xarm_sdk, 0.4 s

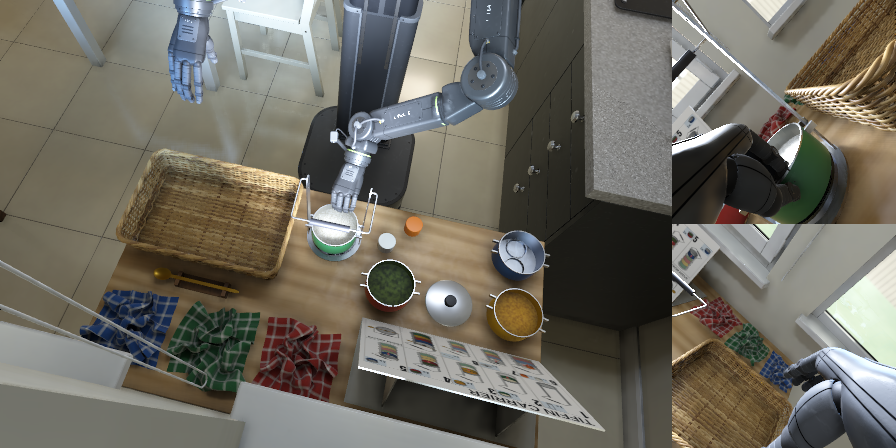R 500 -272 397, 0 0 -100, 100 0 0, 81, tips 13 -10 103, 18 89 104, 3 90 105, -11 90 102, -24 88 86. L 531 12 60, 34 1 -94, -93 19 -33, 0, tips 13 -34 104, 18 -46 105, 4 -43 105, -10 -45 102, -22 -49 92. Base. Camera 1048 76 1069, -42 -5 -91, -22 97 4
right.set_servo_cartesian([499.9, -272.3, 396.5, -179.9, 0.0, 90.0])
right.set_gripper_position(850)
right.move_thumb(12.5, -10.4, 103.3)
right.move_index(17.8, 89.0, 104.3)
right.move_middle(3.3, 89.6, 105.3)
right.move_ring(-10.6, 89.9, 102.2)
right.move_little(-23.7, 87.8, 85.8)
left.set_servo_cartesian([531.1, 11.7, 59.8, -160.9, 4.4, -100.1])
left.set_gripper_position(0)
left.move_thumb(13.3, -34.4, 104.0)
left.move_index(17.6, -45.8, 105.3)
left.move_middle(4.1, -43.4, 105.0)
left.move_ring(-10.1, -45.0, 101.9)
left.move_little(-22.0, -49.3, 91.5)
base.move(0.0, 0.0, 0.0)

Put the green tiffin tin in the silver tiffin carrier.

right.set_servo_cartesian([499.8, -272.2, 396.6, -180.0, 0.0, 90.0])
left.set_servo_cartesian([531.6, 11.5, 50.3, -160.6, 4.5, -100.1])
left.move_thumb(10.5, -68.1, 83.6)
left.move_index(15.6, -22.5, 92.5)
left.move_middle(4.2, -30.2, 96.0)
left.move_ring(-9.5, -38.2, 98.6)
left.move_little(-21.8, -48.4, 91.3)
base.move(-0.2, -0.1, 0.0)
